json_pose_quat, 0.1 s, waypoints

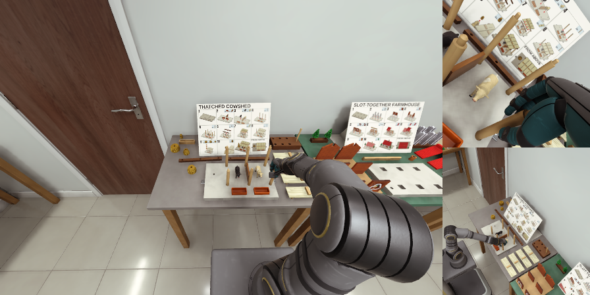R 446 -92 108, 2 -1 -100, 100 -1 2, 16, tips 12 24 105, 20 52 106, 5 53 106. Base. Camera 22 157 662, 74 -2 -68, -2 -100 0
{"arm": {"position": [0.446, -0.092, 0.108], "rotation": [0.012, 0.710, 0.704, 0.004], "gripper": 0.016, "thumb": [0.012, 0.024, 0.105], "index": [0.020, 0.052, 0.106], "middle": [0.005, 0.053, 0.106]}, "base": [0.000, 0.000, 0.000]}

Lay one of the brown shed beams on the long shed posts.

{"arm": {"position": [0.448, -0.090, 0.169], "rotation": [0.010, 0.709, 0.705, 0.007], "gripper": 0.027, "thumb": [0.013, 0.020, 0.105], "index": [0.020, 0.059, 0.106], "middle": [0.005, 0.059, 0.106]}, "base": [-0.001, 0.001, 0.000]}
